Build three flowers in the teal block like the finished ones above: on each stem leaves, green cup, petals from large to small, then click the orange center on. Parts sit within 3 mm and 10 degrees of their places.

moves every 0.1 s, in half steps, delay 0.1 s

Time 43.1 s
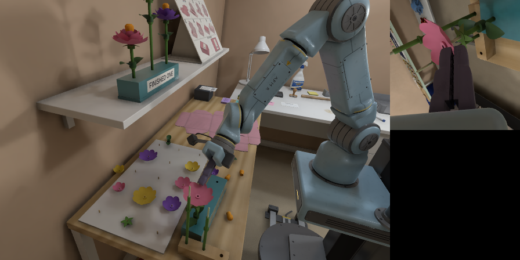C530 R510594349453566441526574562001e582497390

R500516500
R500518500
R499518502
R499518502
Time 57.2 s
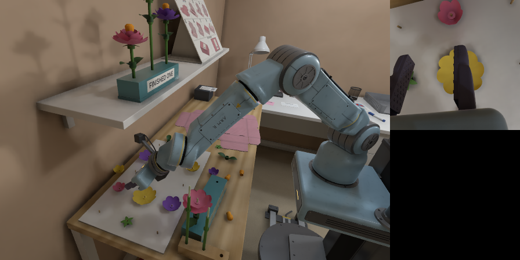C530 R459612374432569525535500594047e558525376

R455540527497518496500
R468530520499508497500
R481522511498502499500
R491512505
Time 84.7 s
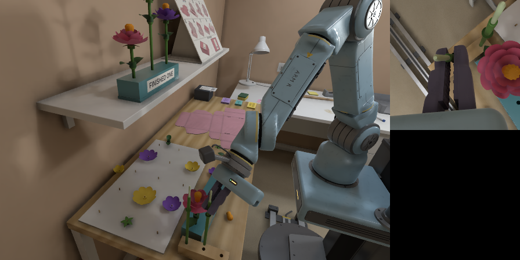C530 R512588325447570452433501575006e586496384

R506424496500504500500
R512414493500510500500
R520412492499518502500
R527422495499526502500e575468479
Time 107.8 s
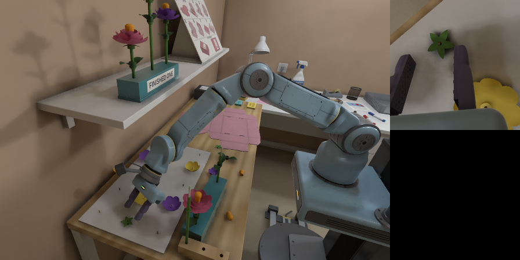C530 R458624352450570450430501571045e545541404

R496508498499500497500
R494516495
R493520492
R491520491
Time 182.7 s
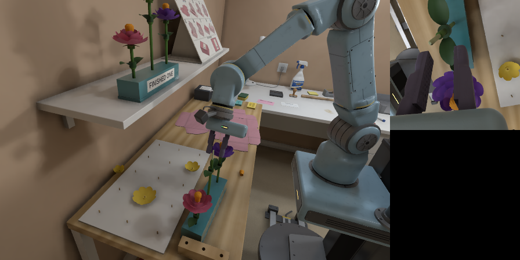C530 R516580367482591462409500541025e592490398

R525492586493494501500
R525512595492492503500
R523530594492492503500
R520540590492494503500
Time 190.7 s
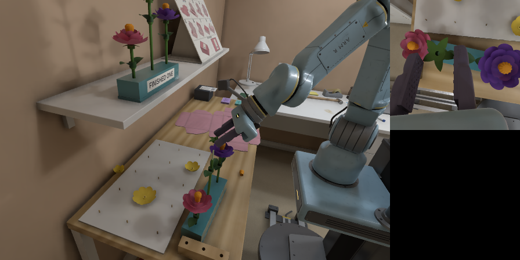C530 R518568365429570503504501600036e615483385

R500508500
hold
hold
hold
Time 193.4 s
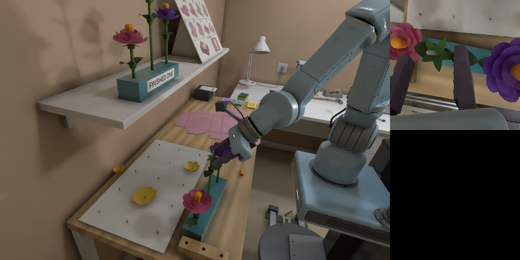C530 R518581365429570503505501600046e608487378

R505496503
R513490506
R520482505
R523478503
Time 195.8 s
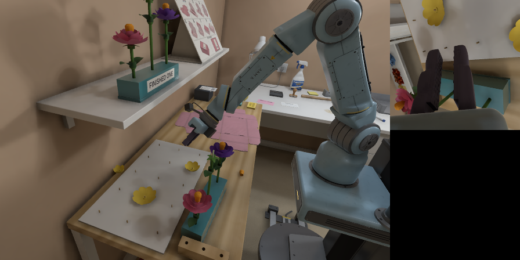C530 R496598396438574474532555577014e578499394

R434574467470482498500
R439570461473484500500
R446564460478488500500
R453554459487490500500
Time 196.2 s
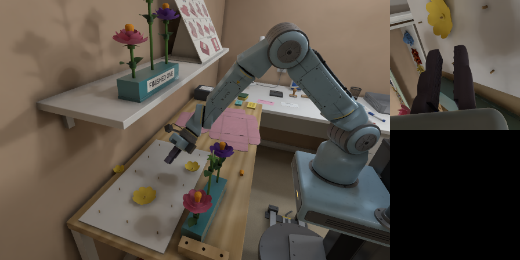C530 R481614391443566451525570567014e559517400

R463542466495494502500
R476530472
R486518484500500500500
R493508492
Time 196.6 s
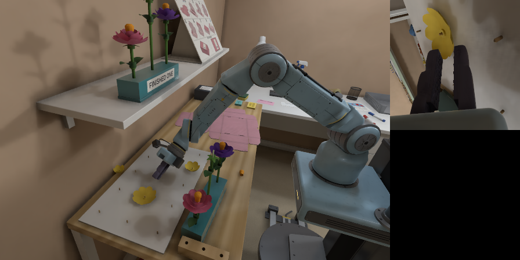C530 R473624384445563445522575563014e551529400

R497504496
hold
hold
R493504492
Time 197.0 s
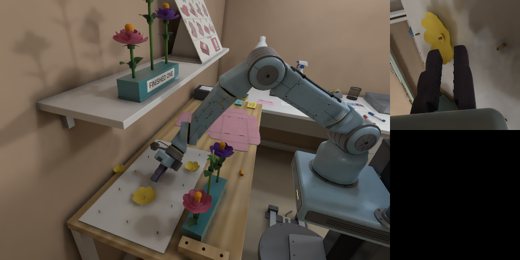C530 R472625382445563445522575563014e550531399

R486510484
R485514481
R487512485
R489508490
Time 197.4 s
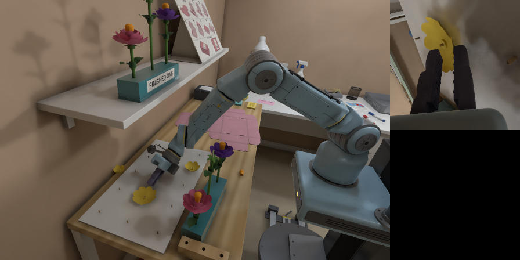C530 R469627379445563445522575563014e549533398

R493506492
hold
R499502497
R498500499
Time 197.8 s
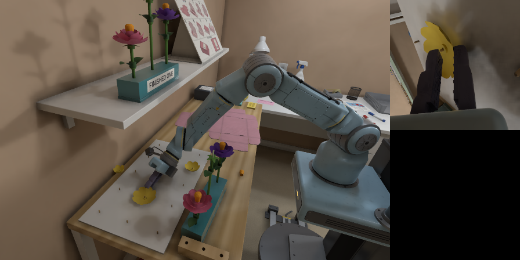C530 R468629378445563445522575563014e548535397

hold
hold
R500500500502498501486
hold
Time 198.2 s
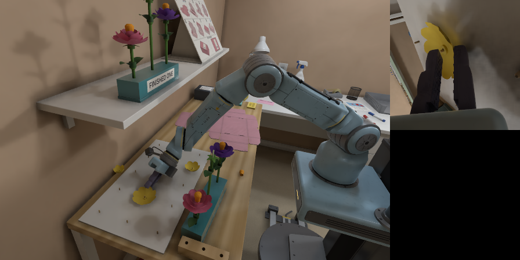C530 R468629378445563445522575563014e548535397

R500500500500500500500
hold
hold
hold
hold
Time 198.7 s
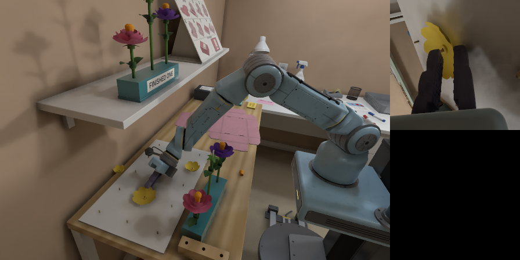C530 R468629378445563445521574563010e548535397

hold
hold
hold
R500498500
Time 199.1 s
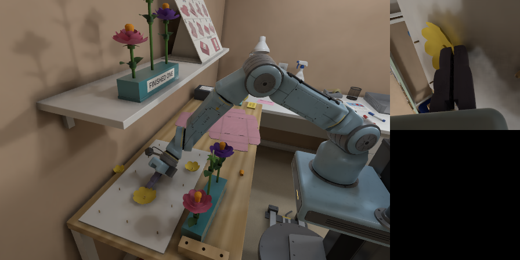C530 R468629378445563445521574563001e548535397

R500484500
R500472500
R500480500
hold
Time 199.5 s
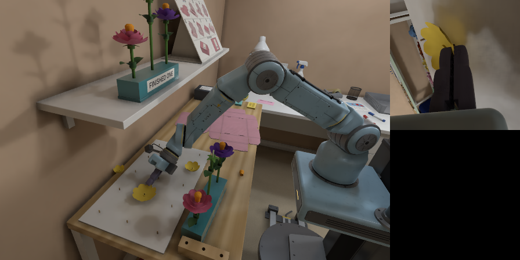C530 R468625378445563445521574563001e549533397

hold
hold
R500490500
R502476501
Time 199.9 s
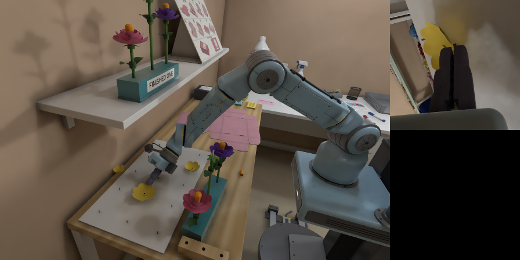C530 R468625378445563445522574563001e549532397

R505456498500502500500
R511440496500504500500
R524424492500508500500
R535412488502512501500e560422474
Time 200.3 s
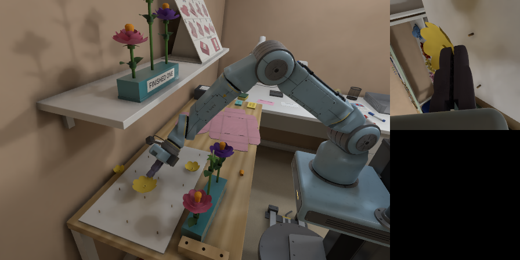C530 R470614377444563446523574563001e553526396

R546412483503514499500
R557416479501516498500
R564422478500516500500
R565426476503512499500
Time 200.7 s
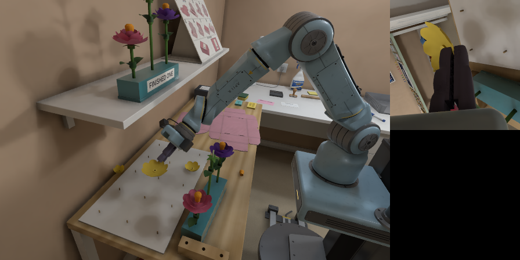C530 R481595374438563453530574560001e568508391

R565424476503508499500
R568422480
R570426485501496498500
R573428492501492498500
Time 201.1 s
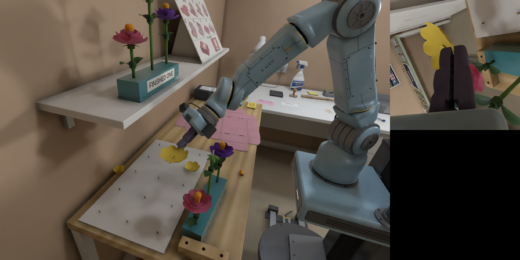C530 R496578369436564457533573560001e587494389

R572436498501492498500
R572446500499494497500
R564466502499494497500
R551486505501494498500
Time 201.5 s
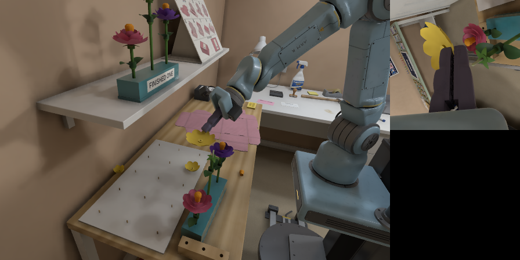C530 R512565368439565454531573562001e606485395

R534508503
R521524502
R511526501
R502516501
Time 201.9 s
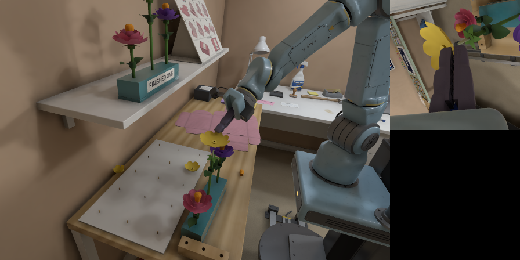C530 R519568369441565453530572562001e612483397

R500508500
hold
hold
hold
R498506499
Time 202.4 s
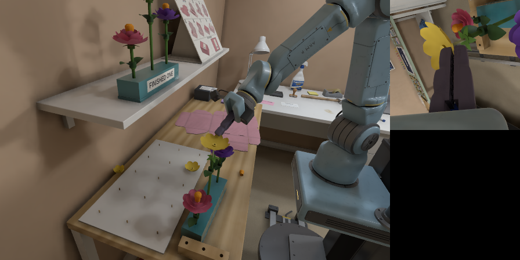C530 R519569369441565453530572562001e611483396

R498510499502500501500
R498512499
R500512500
R500512500
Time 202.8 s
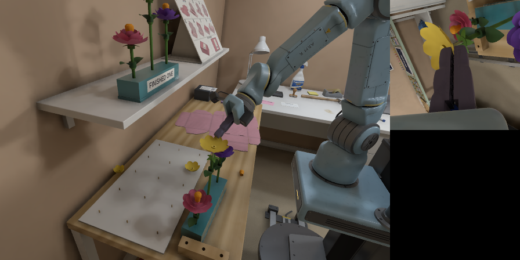C530 R519571369441565453529572563001e610483396

R500512500
R500514500
R500516500
R502518501
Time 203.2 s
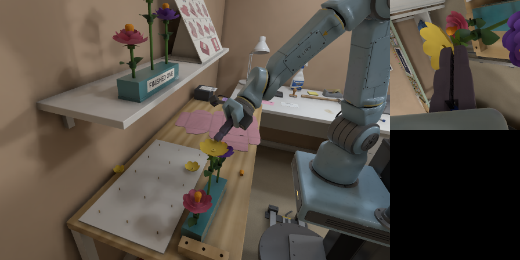C530 R519574369441565453529572563001e608484395

R502518501
R500514500
R498508499
R500504500
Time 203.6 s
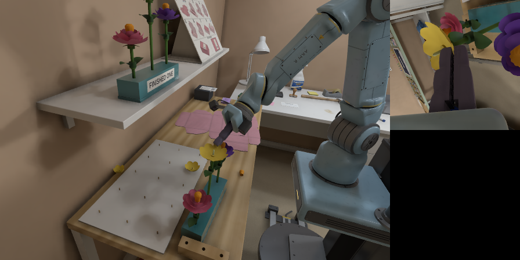C530 R519577369441565453530572563001e605485394

hold
hold
R500500500500500500510
R500500500500500500506
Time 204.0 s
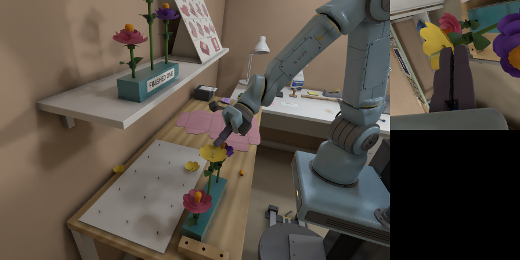C530 R519578369441565453529572563001e605485394

hold
hold
hold
R506498505
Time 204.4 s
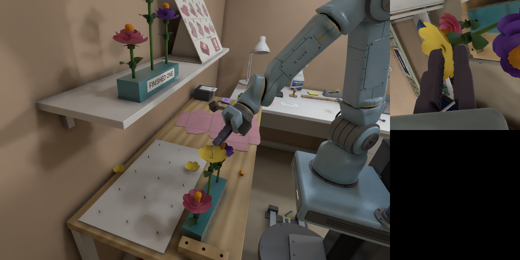C530 R519578369441565453530572563012e605485394

R513494511
R518484518
R522476522
R525476530503498499500
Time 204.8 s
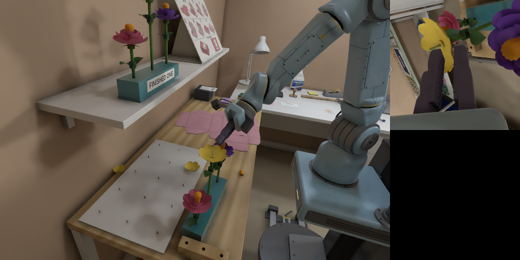C530 R522576371441565453529572563012e608484396

R522482542506496501540
R511498555514490503540
R499514564521486503540
R487528572526484506540
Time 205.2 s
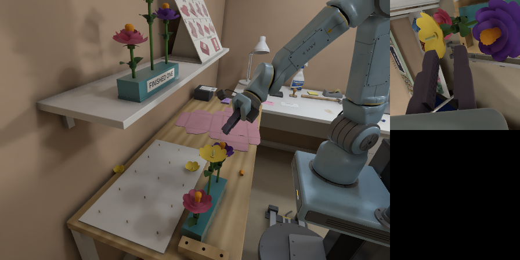C530 R526573380442567455526568568023e614482400

R483536574529482510529
R480540573527480513500
R479540570524480514500
R482540567524480514500
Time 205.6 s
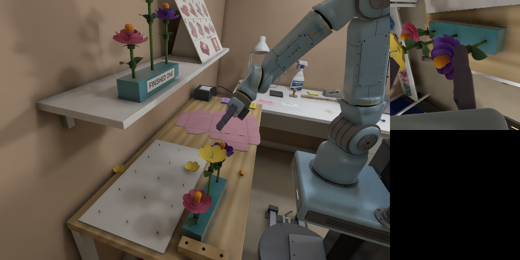C530 R523580396442572461511554583065e606484402

R485538566526480515500
R487540558524478514500e452522512
R486544551524478514500e445526511
R481554538524476514500e441532511
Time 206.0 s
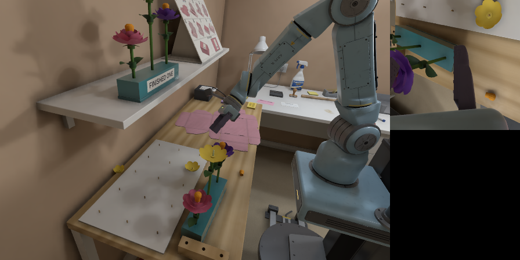C530 R519589410440572465492538592065e595489405

R476562526523476512500
R469570514523476512500
R465574507522476513500
R464570500521478512500
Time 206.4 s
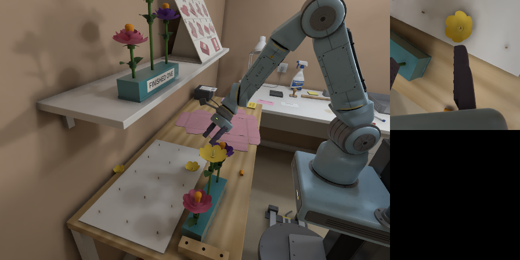C530 R513602417439572467472519594065e580497407

R467566495518480513500
R470554492513484511500
R475546492510490507500
R483532494504496504500
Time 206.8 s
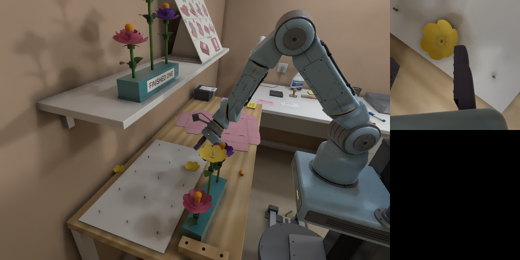C530 R506616416437571467457504590065e567509407

R491520496501498503500
R496508498
R498502499
hold
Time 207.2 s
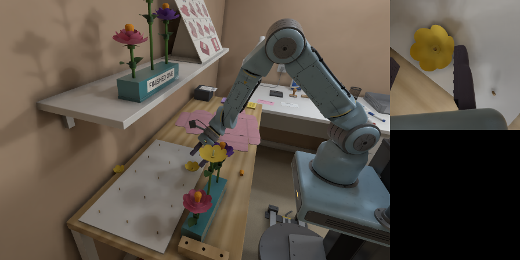C530 R503621415436570467455501589065e562513407

hold
R496508498
R491516496
R487520494
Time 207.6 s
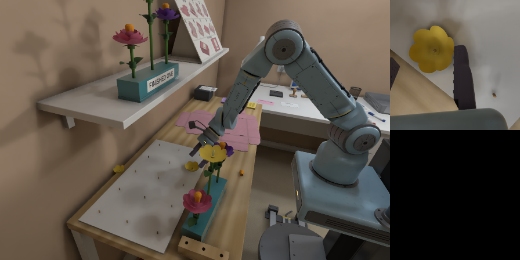C530 R503623415436570467455501589065e562514406

R490520493
R492518494
R492514494
R496508494
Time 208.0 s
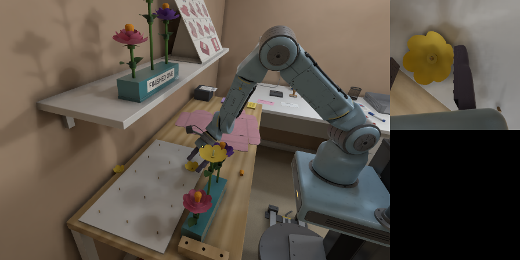C530 R500627414436570467455501589065e559518406

R500504496
R501502498
hold
R500500500500500500490
hold
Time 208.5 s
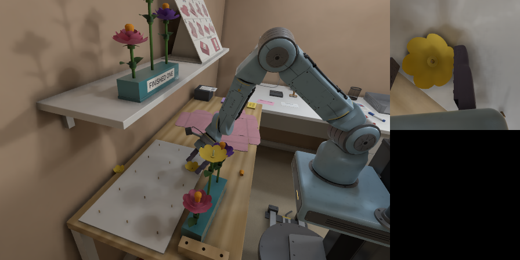C530 R500627413436570467455501589065e558519405

hold
hold
R500502500500500500497
hold
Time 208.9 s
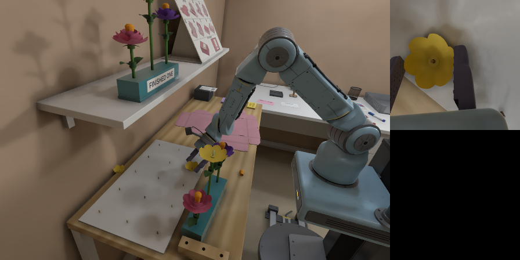C530 R500627413436570467455501589056e558519405

hold
hold
hold
hold
R499486502503502499500
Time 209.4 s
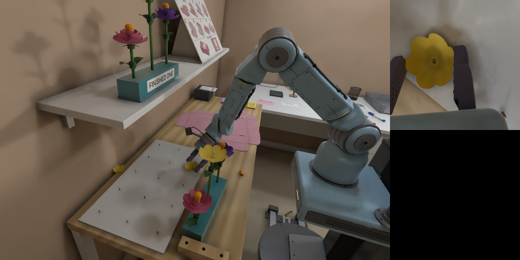C530 R500628413437570467455501589054e558519405

R499472502
R500478500
R500494500
hold
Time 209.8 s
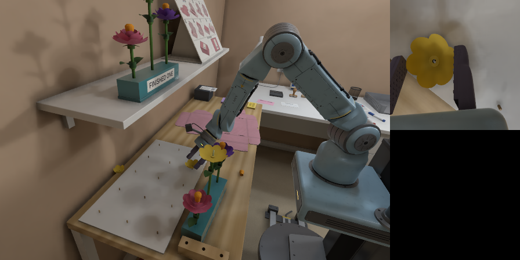C530 R500624413437571468456501590054e560516404

hold
hold
R500490500
R500478500
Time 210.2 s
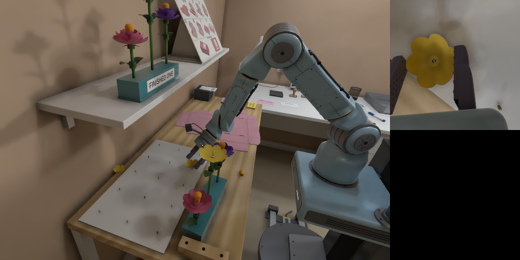C530 R500624413437571468456501590054e560516404

R504460502
R508444502
R515422501501498503500
R521410499500494504500
